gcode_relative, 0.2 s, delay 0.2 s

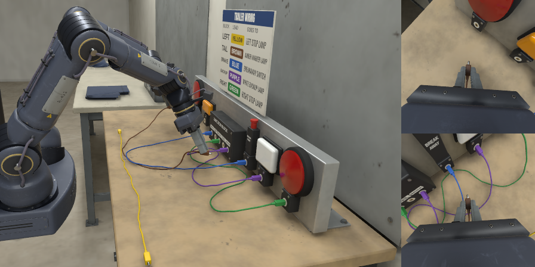R 565 -162 98, 40 -24 -89, -51 -86 0, 12. L 573 372 97, 38 26 -89, 56 -83 0, 12. Base. Camera 261 -1113 496, 28 90 -33, 96 -28 4

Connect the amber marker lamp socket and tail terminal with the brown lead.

T1 G91 G1 X9.0 Y24.7 Z-2.5 A0.1 B0.2 C8.0 S0.0
T2 G91 G1 X11.0 Y-16.6 Z-2.4 A0.1 B0.1 C-8.2 S0.0
